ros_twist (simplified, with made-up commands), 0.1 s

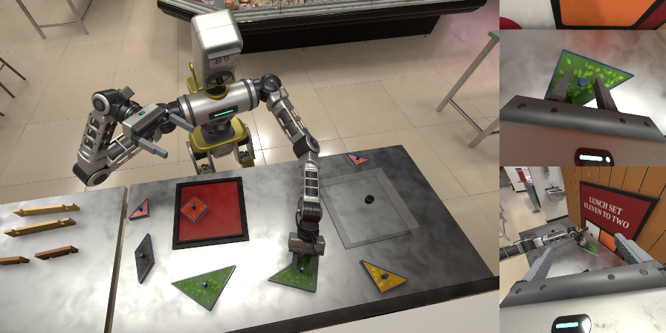R 342 -193 1307, 72 64 -26, 69 -69 20, 110. L 695 52 909, 55 -32 -77, -50 -87 0, 44. Base. Camera 811 -177 1782, -54 22 -81, 39 92 -1

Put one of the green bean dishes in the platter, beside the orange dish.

right_twist: {linear: {x: 0.000, y: 0.000, z: 0.000}, angular: {x: 0.00, y: 0.00, z: 0.00}}
right_gripper: {position: 0.110}
left_twist: {linear: {x: 0.001, y: -0.004, z: -0.008}, angular: {x: 0.00, y: 0.00, z: 0.00}}
left_gripper: {position: 0.044}
cmd_vel: {linear: {x: 0.000, y: 0.000}, angular: {z: 0.00}}
